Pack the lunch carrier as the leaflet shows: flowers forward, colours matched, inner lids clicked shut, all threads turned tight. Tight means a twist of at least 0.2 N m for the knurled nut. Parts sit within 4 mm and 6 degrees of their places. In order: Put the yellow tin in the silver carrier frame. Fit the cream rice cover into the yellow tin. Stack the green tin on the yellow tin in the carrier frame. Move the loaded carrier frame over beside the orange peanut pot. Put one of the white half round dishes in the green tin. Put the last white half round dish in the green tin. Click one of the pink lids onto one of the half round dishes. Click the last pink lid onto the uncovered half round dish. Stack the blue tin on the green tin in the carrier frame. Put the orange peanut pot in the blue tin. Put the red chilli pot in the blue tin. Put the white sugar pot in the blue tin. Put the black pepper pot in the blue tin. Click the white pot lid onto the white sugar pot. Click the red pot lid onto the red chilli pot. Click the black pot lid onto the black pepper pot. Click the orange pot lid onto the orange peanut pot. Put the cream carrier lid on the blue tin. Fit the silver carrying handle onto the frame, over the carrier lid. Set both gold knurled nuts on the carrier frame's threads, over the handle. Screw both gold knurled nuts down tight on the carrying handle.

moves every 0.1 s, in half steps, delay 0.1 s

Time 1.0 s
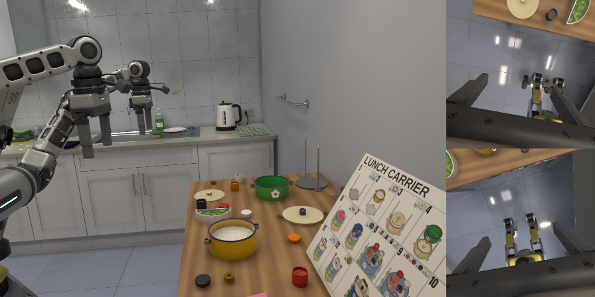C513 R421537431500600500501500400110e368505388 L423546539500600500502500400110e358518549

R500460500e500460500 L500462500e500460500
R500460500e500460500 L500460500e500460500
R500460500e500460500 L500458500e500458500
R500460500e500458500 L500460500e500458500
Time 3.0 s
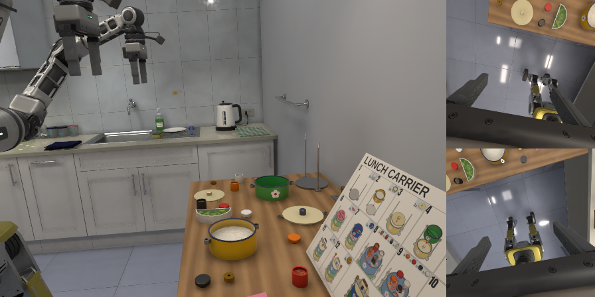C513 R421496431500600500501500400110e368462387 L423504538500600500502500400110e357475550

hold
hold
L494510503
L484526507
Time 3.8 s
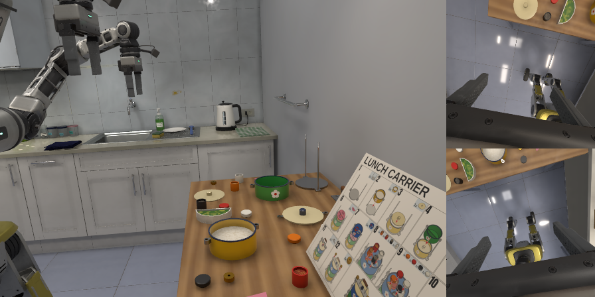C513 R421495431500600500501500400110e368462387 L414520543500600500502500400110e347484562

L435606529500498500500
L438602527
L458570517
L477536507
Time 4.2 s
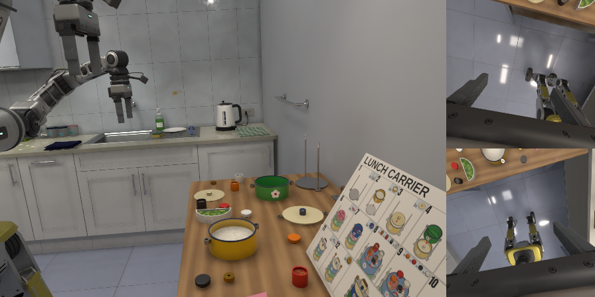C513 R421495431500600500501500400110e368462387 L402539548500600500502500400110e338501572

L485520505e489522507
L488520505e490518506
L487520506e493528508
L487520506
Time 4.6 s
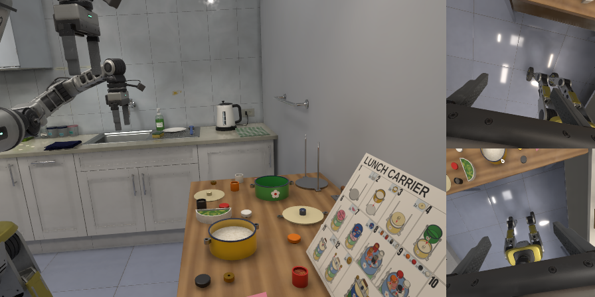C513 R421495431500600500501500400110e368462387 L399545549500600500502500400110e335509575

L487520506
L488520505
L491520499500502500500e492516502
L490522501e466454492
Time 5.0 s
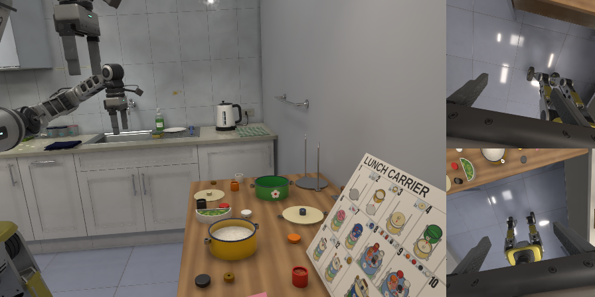C513 R421495431500600500501500400110e368462387 L397549550500600500502500400110e335520577

L478530510e440428484
L468546516500498500500e433436480
L465556517
L471548513
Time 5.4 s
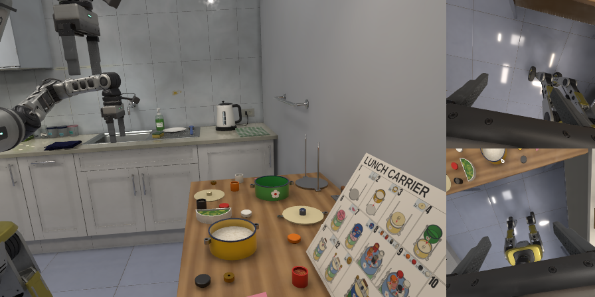C513 R421495431500600500501500400110e368462387 L392557552500600500502500400110e325508574

L480532507
L493520492500506500500
L505514475500516500489
L520518447500534500500
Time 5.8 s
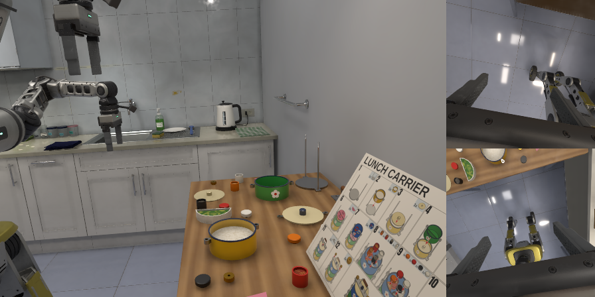C513 R421495431500600500501500400110e368462387 L389564551500600500497500400102e320506573

L527526421500548500486
L527528421500550500500
L523524432499544502500
L522520439500540500500e594638494
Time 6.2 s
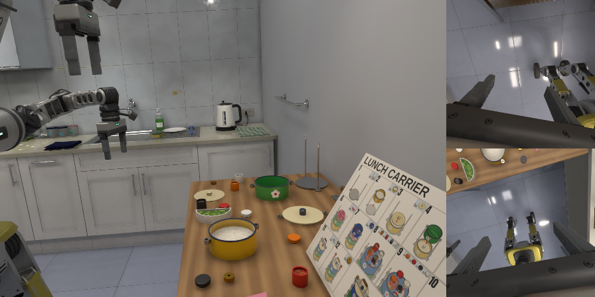C513 R421495431500600500501500400110e368462387 L394570535500600500462500407088e338528578

L524522435500540500488e591604479
L531528411500554500500e606576465
L536534391500570500491e619552451
L537534392500570500500e609528448
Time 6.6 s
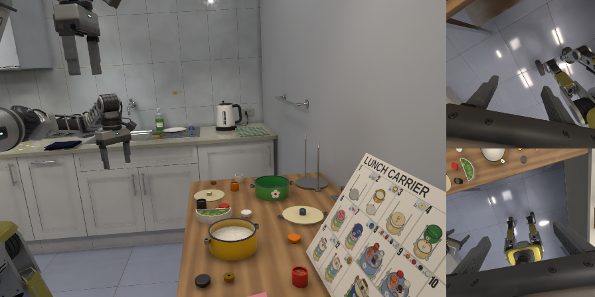C513 R421495431500600500501500400110e368462387 L400576516500600500428500430067e361547570

L532530405500560500500e587508454
L523522432498536499500e560494465
L515514458498512499500e534490481
L507506481e514494492
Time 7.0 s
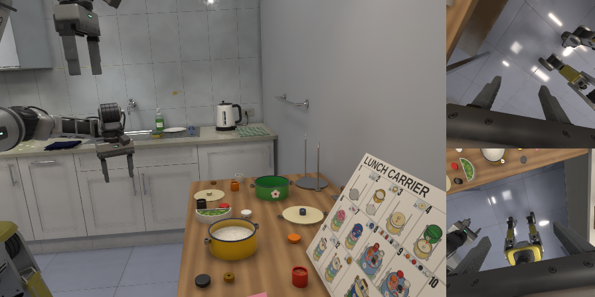C513 R421495431500600500501500400110e368462387 L406580502500600501411500454067e374547563

Le503496499
hold
hold
hold
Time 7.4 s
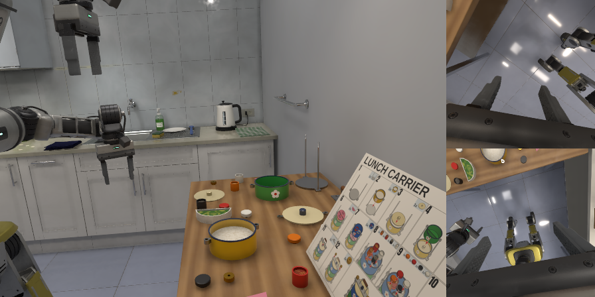C513 R421495431500600500501500400110e368462387 L406581500500600500411500454067e376546562

B500500506
B500500517
B500500530
R501500503 L499502502 B500500541
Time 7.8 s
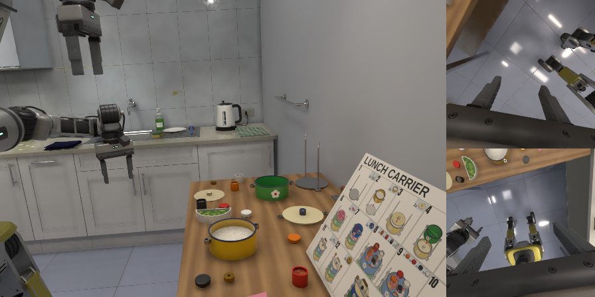C513 R422495434500600500505500400110e369462388 L404581503500600500413500450067e373546563

B500500551
L499500502 B500500560
R499500502 B500500567
B500500572
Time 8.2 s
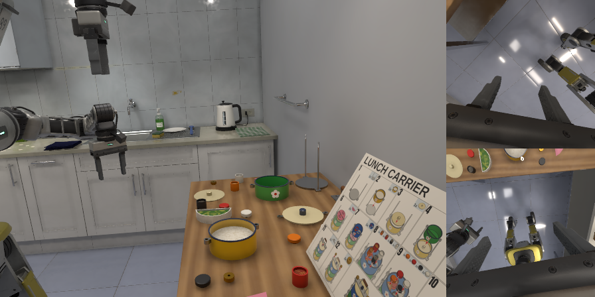C513 R423496451500600500521500402110e378462396 L394581516500600500422500437067e355546570

B500500575
B500500576
B500500576
B500500573
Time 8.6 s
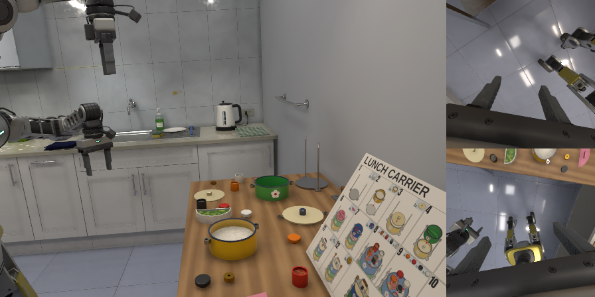C513 R418496477500600500545500411110e390462414 L374581532500600500441500419067e319546574

B500500568
B500500561
B500500554
B500500544
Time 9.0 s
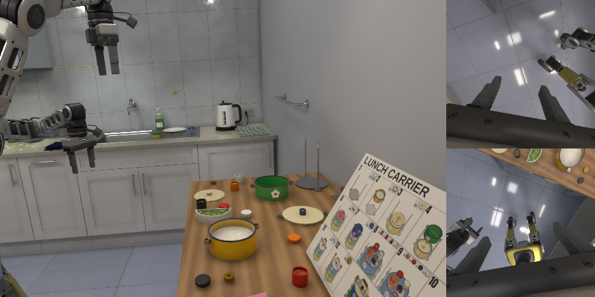C513 R411495495500600500561500421110e395462428 L357581540500600500457500409067e295546572

B500500533
R501500498 B500500521
B500500509
L503500499 B504500501
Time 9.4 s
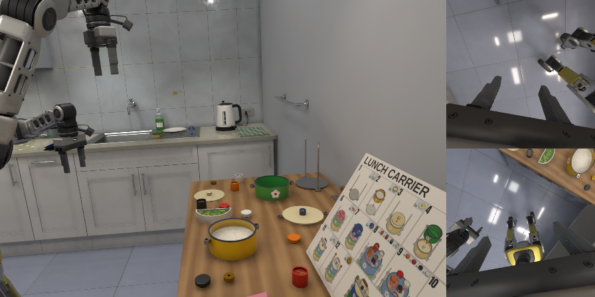C513 R407496501500600500567500426110e396462432 L350581543500600500464500407067e287546569

R501500498 B513500499
B523500500
B533500500
B542500500
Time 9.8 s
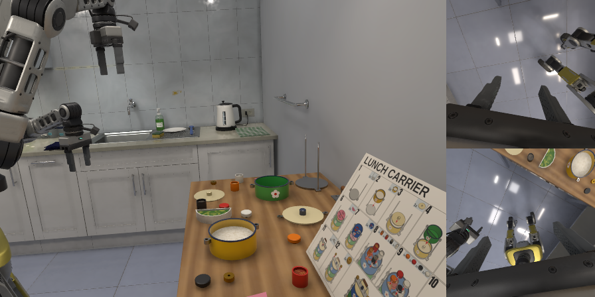C513 R414495506500600500567500425110e403462438 L357581548500600500464500407067e294546575

B549500500
B555500500
B561500499
B565500499
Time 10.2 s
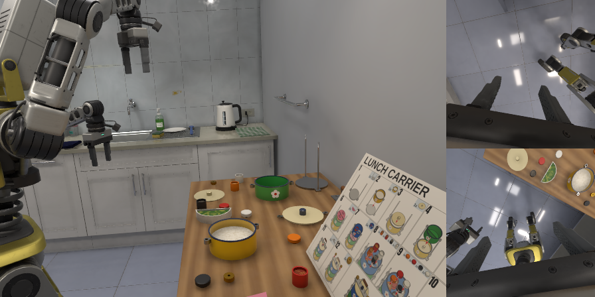C513 R429495519500600500567500425110e415462449 L373581562500600500464500407067e306546587

B567500500
R502500501 B568500500
B567500500
B565500499
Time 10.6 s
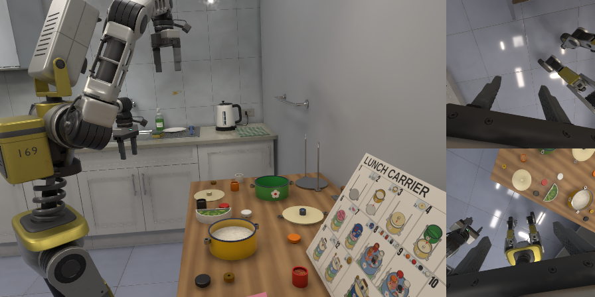C513 R454495542500600500567500425110e443462474 L398581584500600500464500407067e334546611

B562500499
B557500500
B551500500
B544500500
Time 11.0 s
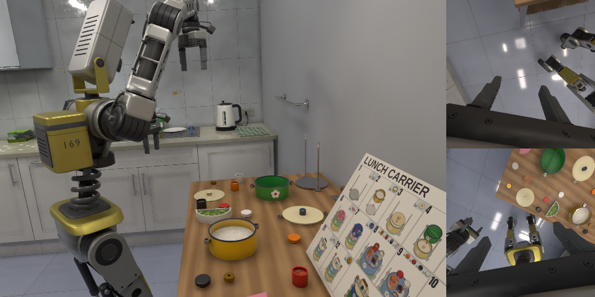C513 R472496557500600500566500425110e458462487 L415581599500600500464500407067e349546624

B535500500
B526500500
B517500500
B508500499
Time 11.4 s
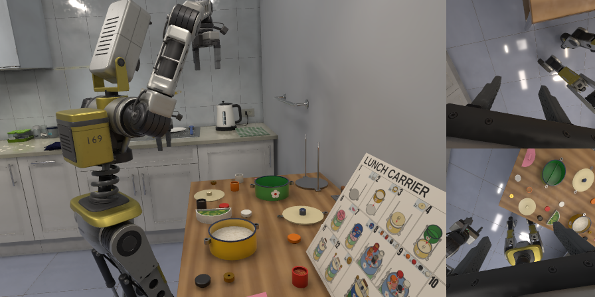C513 R482496566500600500566500425110e470462498 L426581609500600500464500407067e361546635

B501500496
B499500489
B500500481
B500500472
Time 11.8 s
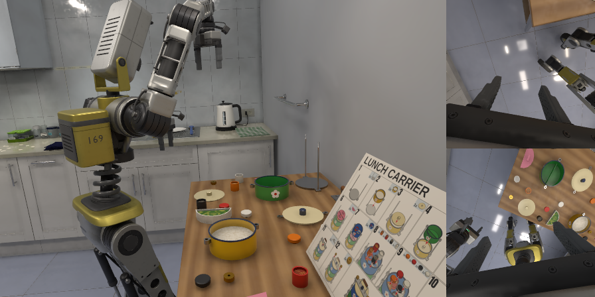C513 R484495564500600500564500423110e470462496 L429581608500600500461500408067e366546637

R503502499 B500500464
B501500457
B501500450
L503500499 B500500444
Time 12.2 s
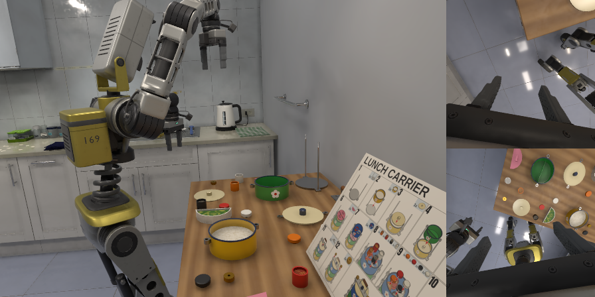C513 R489495554500600500555500417110e469462490 L439581604500600500451500413067e377546639

L501500498500502500500 B500500438
R499498497 B500500432
B500500428
B500500424
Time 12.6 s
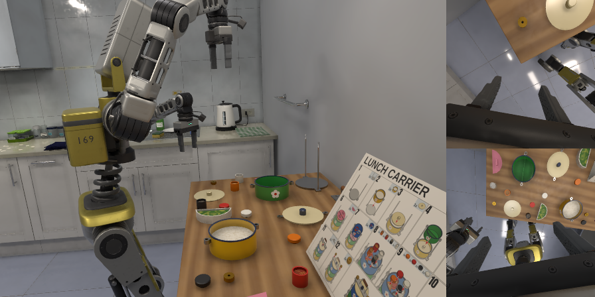C513 R496495532500600500536500407110e461462473 L458581592500600500432500427067e408546640

B500500421
B500500419
L501500498 B500500419
B500500418
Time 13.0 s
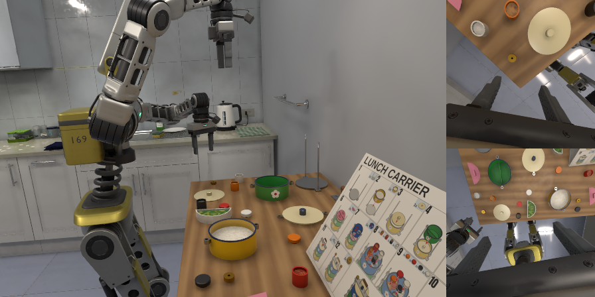C513 R497495508500600500512500401110e449462459 L475581575500600500416500445067e439546634

B500500418
B500500420
B500500423
B500500426
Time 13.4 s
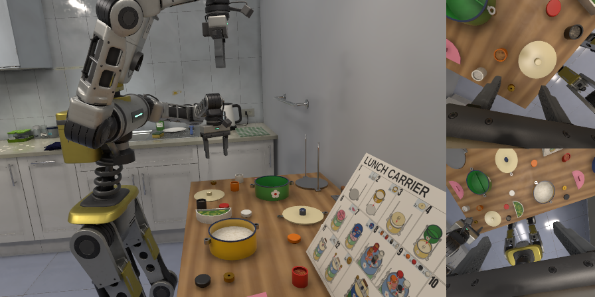C513 R493495484500600500487500401110e434462448 L488581554500600500406500467067e466546620

B500500430
B500500434
B500500440
L501500503 B500500446
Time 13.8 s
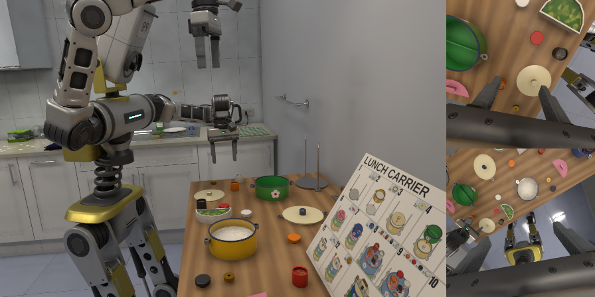C513 R486495467500600500470500405110e423462443 L493581537500600500401500485067e482546608

B500500453
B500500460
B500500468
R502500501 B500500475
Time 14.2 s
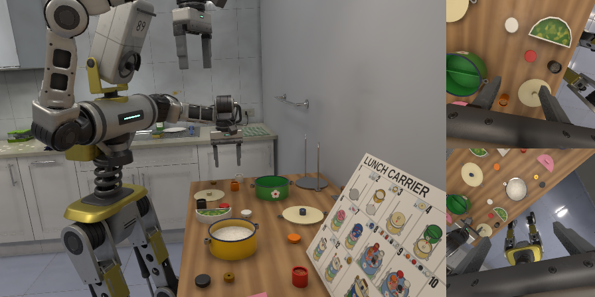C513 R478495454500600500456500410110e410462439 L496581523500600500400500499067e497546592

L499500502 B500500484
R501500503 L499500502500498500500 B500500492
hold
hold
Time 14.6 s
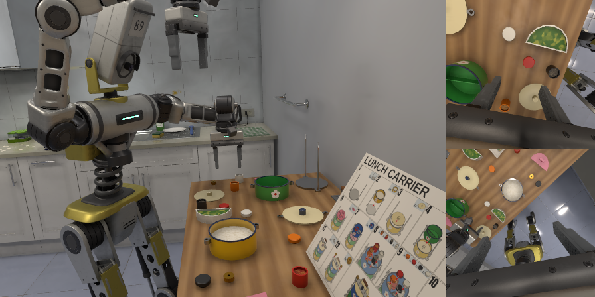C513 R476495452500600500453500412110e408462439 L496581520500600500400500502067e499546589

hold
hold
R494510494e493502484 L497502485500508500497e508494486
R485522486500502500500e484506463 L495502465500520500500e518486469
R469540473500506500500e473514436 L491506432500540500491e529478438
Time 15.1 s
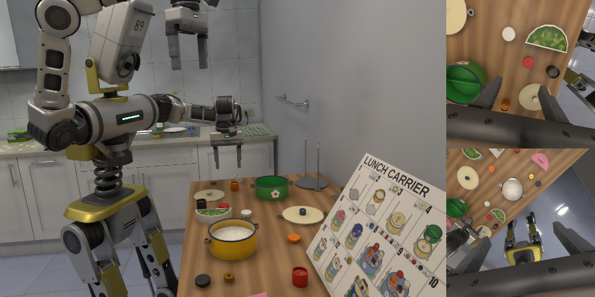C513 R475496452500600500453500412110e408462438 L496581519500600500400500504064e499546588

R455556462500510500500e463526413 L485510406500558500478e535472412
R445570452500512500500e452538403 L484516384500572500500e532484386
R437580445500514500500e443544407 L484520373500580500488e519500372
R433586445502514501500e442556408 L482526369498582499500
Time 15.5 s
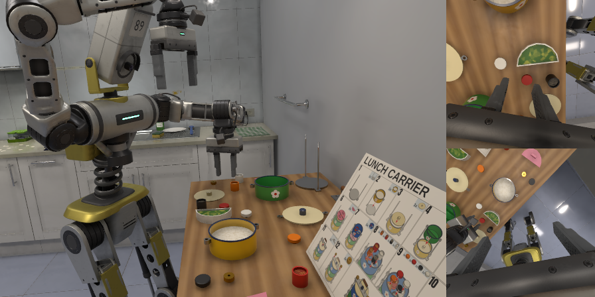C513 R467508444500600500448500415110e400467421 L493583500499600501410499543042e506541569

R432586446502514501500e439560418 L481532373498580499494
R433586445500514500500e439568425 L484544389498564499500
R433586445500514500500e437574433 L486550409498546499500
R433586445499514502500 L493548445498526499500
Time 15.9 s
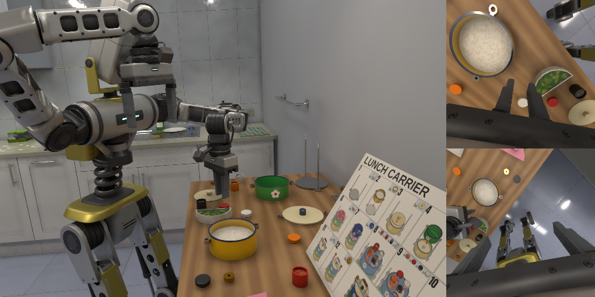C513 R452527432501600500439500421110e386481402 L489590473500600501447499585024e505543543

R433584447499514502500e436586451 L497536477
R441574454500512500500 L500520496
R451564460500510500500
R464544470
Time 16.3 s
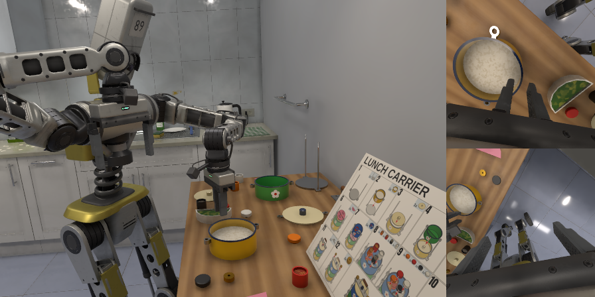C513 R437546420501600500430501428110e369502391 L488598466500600500457500590024e503547536

R478526482
R491512492
hold
hold
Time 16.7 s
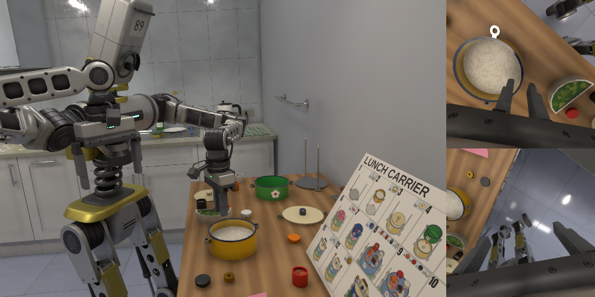C513 R432552416501600500429500429110e366507390 L488598466500600500457500590024e503547536

hold
L499508502
L500518504
L501528503
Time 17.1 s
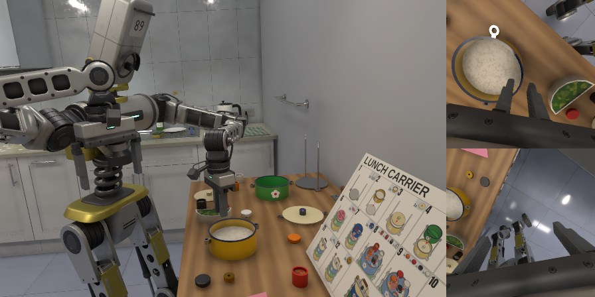C513 R432552416500600500429500429110e366507390 L488600466500600500457500590024e503547536

L500536500
L500534500
L500526500500500500490
L500516500
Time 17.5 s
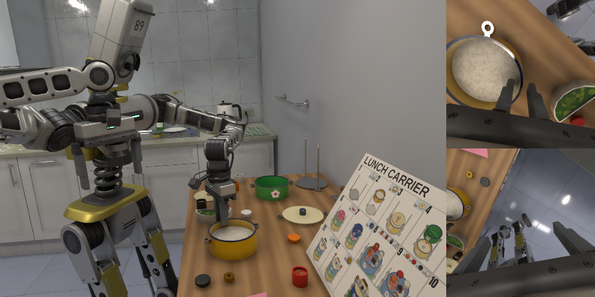C513 R432552416500600500429500429110e366507390 L488606466500600500457500590021e502550537

L498508499500500500486
L500502500
L500498500
L500488500
L501470503
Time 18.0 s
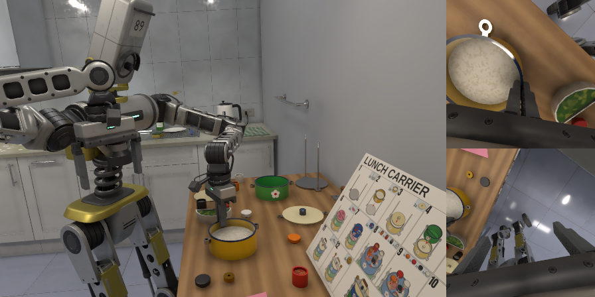C513 R433552416500600500429500429110e366507390 L488608466500600501457499590004e502551537

L507438508498498499500
L517414519498496499500
L535404539498486499500
L550408561498478499500
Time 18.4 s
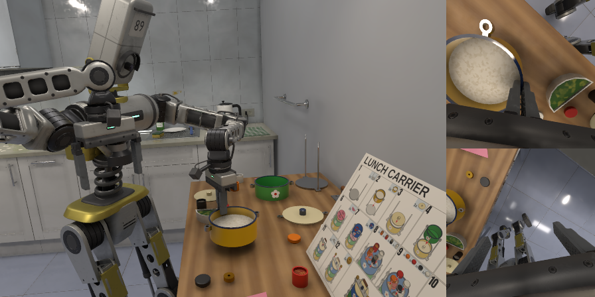C513 R432552416500600500429500429110e366507390 L491594470500600501455499589004e505544541

L561416575498472499500
L566424582498470499500e514454582
L569432584498468499500e509444588
L571438588498466499500e500452591
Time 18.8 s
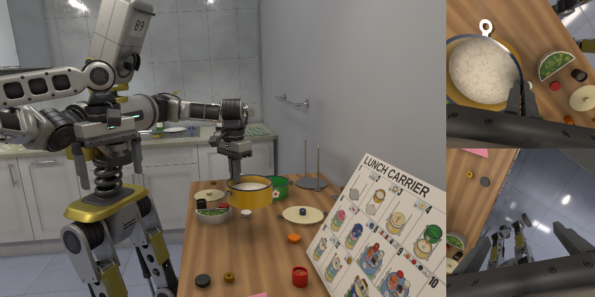C513 R433552416500600500429500429110e366507390 L504577486500600500437499577004e508534559

L572444591500466500500e495462585
L574448592501466498500e489472579
Re502500501 L574450592499466497500e484464574
L576450593499466497500e480464570
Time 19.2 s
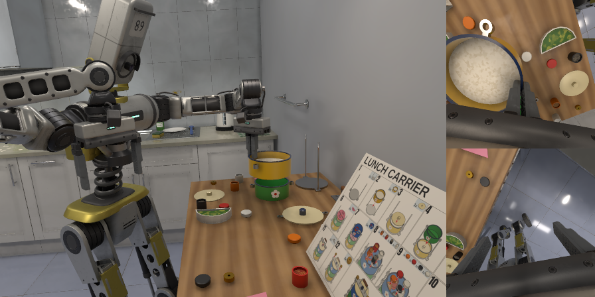C513 R433552416500600500429500429110e366507390 L518566503499600501421499561004e507529572

L577456594499464497500e481478556
L576460595499464497500e483486545
L576464595499464497500e484492539
L576466595499464497500e487490530
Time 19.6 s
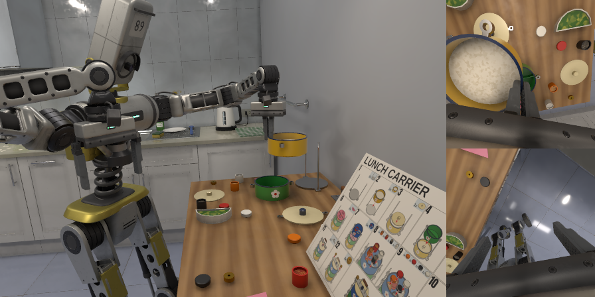C513 R433552416500600500429500429110e366507390 L534557524499600500407499538004e503523585

L578472596501464498500e487486522
L578476596501464498500
L578484596499464497500
L576494593499468497500
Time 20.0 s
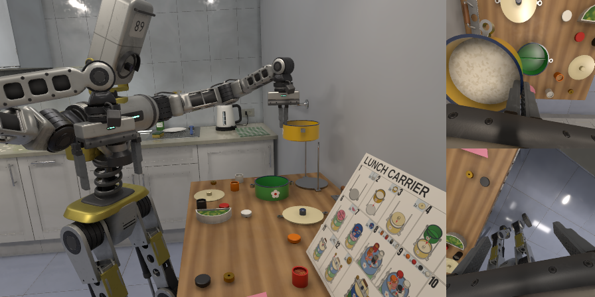C513 R433552416500600500429500429110e366507390 L551551545499600500401499511004e501521589

L561512577502480497500
L545528554
L526548527
L511562509501500498500
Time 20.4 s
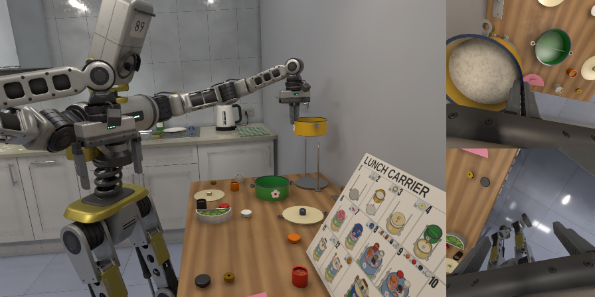C513 R433552416500600500429500429110e366507390 L565555563499600500400499495004e501522588

L503554499
L501534498
L499514497
hold
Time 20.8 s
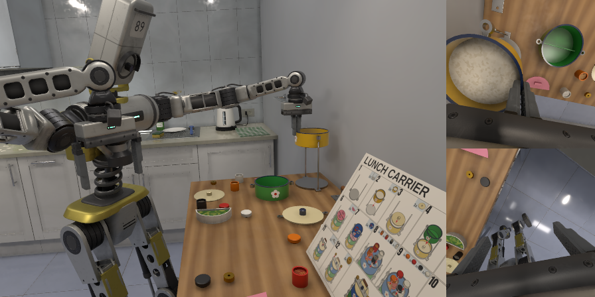C513 R433552416500600500429500429110e366507390 L566566564499600500400499495004e501526590

hold
L501496498500500496500
hold
hold
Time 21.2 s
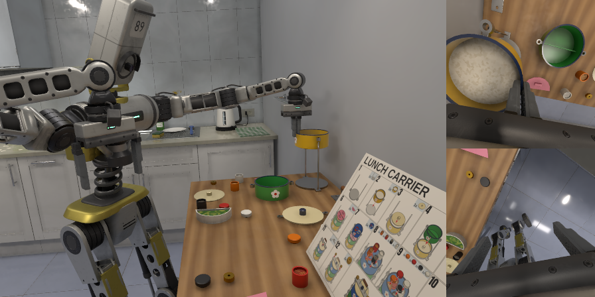C513 R433552416500600500429500429110e366507390 L566566563500600500400500495004e501526590

hold
L502498501
L501500503
L500502500
L500504500e501498503
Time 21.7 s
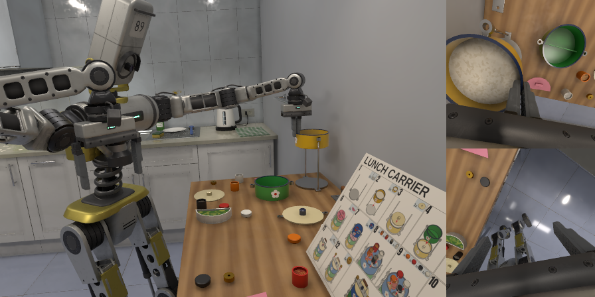C513 R433552416500600500429500429110e366507390 L566566564500600500400500495004e501526590

L500506500e501498503
L500506500e501500503
L500506500e501502503
L500504500e501502503
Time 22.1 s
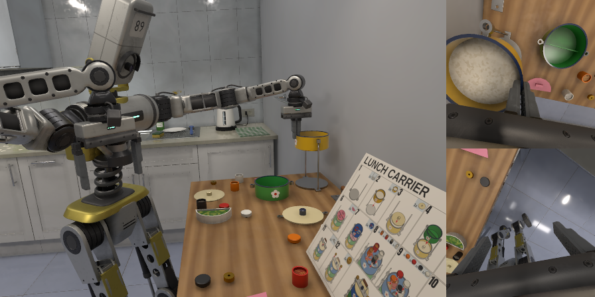C513 R433552416500600500429500429110e366507390 L566568563500600500400500495004e500526591

L500506500e501500503
L500506500
hold
hold
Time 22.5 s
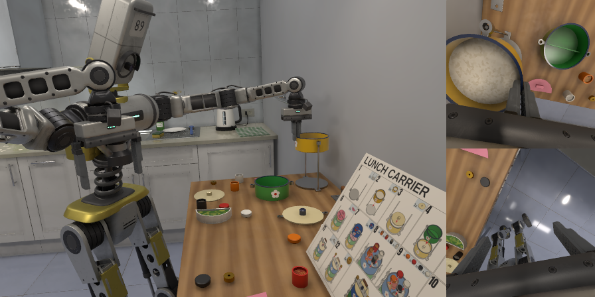C513 R433552416500600500429500429110e366507390 L566570563500600500400500495004e500527591

hold
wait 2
L500494500
hold
hold
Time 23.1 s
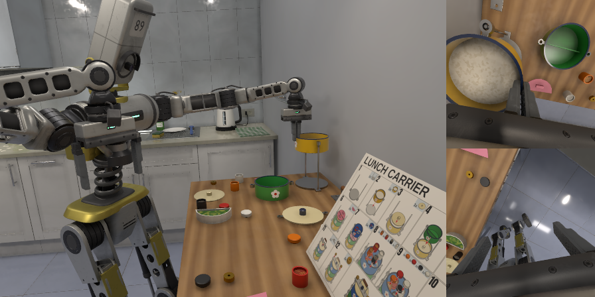C513 R433552416500600500429500429110e366507390 L566570564500600500400500495004e500527591

hold
L500510500
L500528500
L500554500
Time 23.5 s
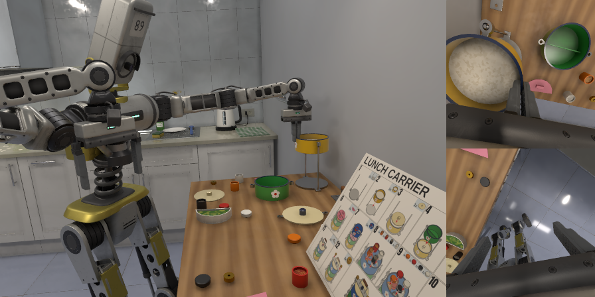C513 R433552416500600500429500429110e366507390 L566573564500600500400500495004e500528591

L500574500
L502584501
L500584500
L501584498
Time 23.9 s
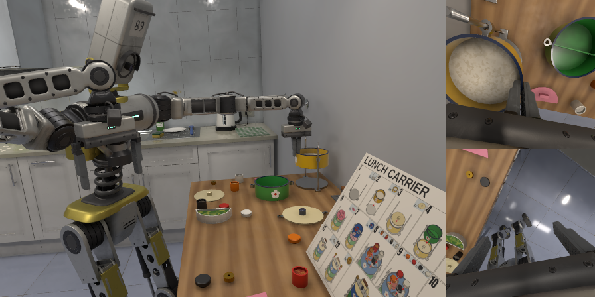C513 R433552416500600500429500429110e366507390 L566591564500600500400500495004e500535592

L501578498
L500558500
L500536500
L500514500e503500499
